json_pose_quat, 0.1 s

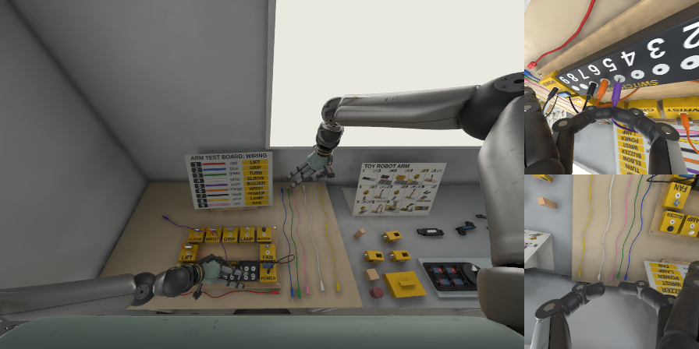R 596 -213 286, 0 0 -100, -25 97 0, 16, tips 0 -18 129, 23 103 129, 0 16 130, -23 103 129. L 325 142 82, 40 -46 -79, 57 80 -17, 0, tips 0 9 129, 23 -103 128, 0 -5 132, -23 -103 128. Base. Head 0 49. Camera 134 0 843, 66 0 -75, 0 -100 0
{"right": {"position": [0.596, -0.213, 0.286], "rotation": [0.000, 0.127, -0.992, 0.000], "gripper": 0.016, "thumb": [0.000, -0.018, 0.129], "index": [0.023, 0.103, 0.129], "middle": [0.000, 0.016, 0.130], "ring": [-0.023, 0.103, 0.129]}, "left": {"position": [0.325, 0.142, 0.082], "rotation": [0.272, 0.261, 0.910, -0.173], "gripper": 0.000, "thumb": [0.000, 0.009, 0.129], "index": [0.023, -0.103, 0.128], "middle": [0.000, -0.005, 0.132], "ring": [-0.023, -0.103, 0.128]}, "base": [0.000, 0.000, 0.000], "head": [0.001, 0.851]}

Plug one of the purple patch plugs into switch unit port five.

{"right": {"position": [0.596, -0.213, 0.287]}, "left": {"position": [0.317, 0.148, 0.073], "rotation": [0.284, 0.262, 0.906, -0.175], "thumb": [0.000, 0.001, 0.124], "index": [0.023, -0.104, 0.128], "middle": [0.000, 0.009, 0.123], "ring": [-0.023, -0.103, 0.129]}, "head": [0.004, 0.851]}
